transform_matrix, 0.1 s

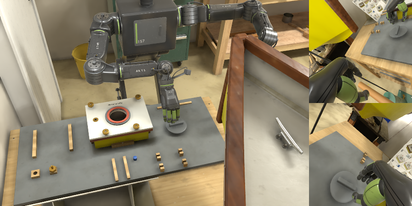R 490 11 98, 0 0 -100, 100 1 0, 34, tips 15 23 124, 21 71 125, 4 73 125, -12 73 121, -28 75 109. L 475 378 192, 1 -1 -100, -80 60 -1, 22, tips 15 -21 124, 15 -73 125, 7 -43 74, -10 -40 66, -21 -39 60. Base. Camera 1373 -308 1095, -69 18 -70, 25 97 1
right matrix: -0.005 1.000 0.002 0.490 1.000 0.005 -0.001 0.011 -0.001 0.002 -1.000 0.098; gripper: 0.034; thumb: 0.015 0.023 0.124; index: 0.021 0.071 0.125; middle: 0.004 0.073 0.125; ring: -0.012 0.073 0.121; little: -0.028 0.075 0.109
left matrix: -0.596 -0.803 0.007 0.475 -0.803 0.596 -0.005 0.378 0.000 -0.008 -1.000 0.192; gripper: 0.022; thumb: 0.015 -0.021 0.124; index: 0.015 -0.073 0.125; middle: 0.007 -0.043 0.074; ring: -0.010 -0.040 0.066; little: -0.021 -0.039 0.060
base: 0.000 0.000 0.000

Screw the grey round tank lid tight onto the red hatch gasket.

right matrix: -0.006 1.000 0.004 0.490 1.000 0.006 0.001 0.016 0.001 0.004 -1.000 0.093; gripper: 0.035; thumb: 0.015 0.022 0.125; index: 0.021 0.072 0.125
left matrix: -0.596 -0.803 0.007 0.476 -0.803 0.596 -0.006 0.378 0.001 -0.009 -1.000 0.191; thumb: 0.015 -0.020 0.124; ring: -0.010 -0.041 0.065
